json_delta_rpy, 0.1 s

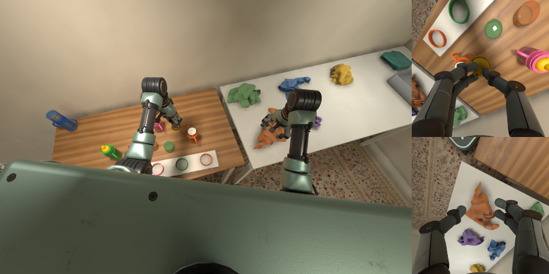R 468 -249 247, 7 2 -100, 64 77 6, 51, tips 0 -35 145, 12 33 146, -12 34 146. L 485 208 194, -6 -13 -99, 39 91 -15, 5, tips 0 11 146, 12 -12 147, -12 -11 147. Base. Camera 115 2 874, 42 5 -91, 12 -99 0

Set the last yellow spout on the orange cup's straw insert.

{"right": {"position": {"x": 0.0, "y": 0.3, "z": 0.1}, "grip": 0.41}, "left": {"position": {"x": 0.0, "y": 0.3, "z": -0.1}, "grip": 0.00}, "base": {"forward": 1.4, "left": -19.9, "turn_left": 0.1}}
